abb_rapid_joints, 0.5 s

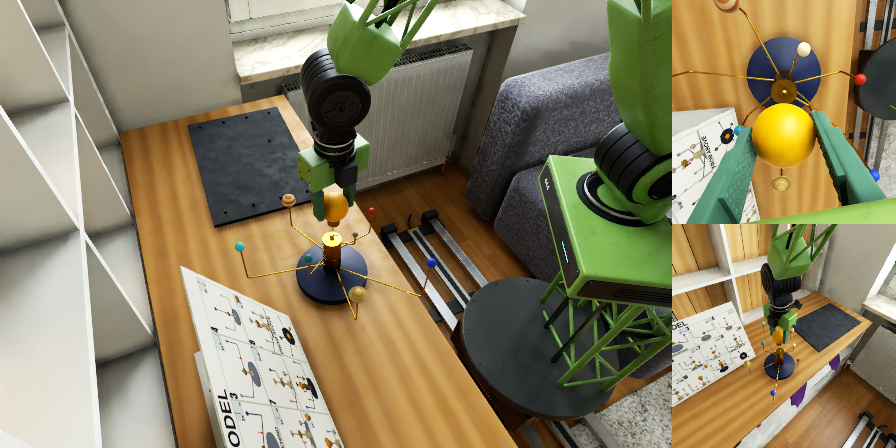R joints -19 27 122 0 31 -113, 654 209 220, 0 0 -100, -74 -67 0, 53. Torso joints 636. Base. Camera 581 738 786, 9 -66 -75, -99 -14 1
MoveAbsJ [-19.3,26.8,122.1,0.2,31.0,-112.8], vmax, fine, tool0;
g_MoveTo 52.6;
Set_torso [636.1];
Set_base [0.0,0.0,0.0];

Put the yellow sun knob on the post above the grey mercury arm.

MoveAbsJ [-18.6,29.1,123.2,0.2,27.7,-113.6], vmax, fine, tool0;
g_MoveTo 42.9;
Set_base [0.1,-0.1,0.0];
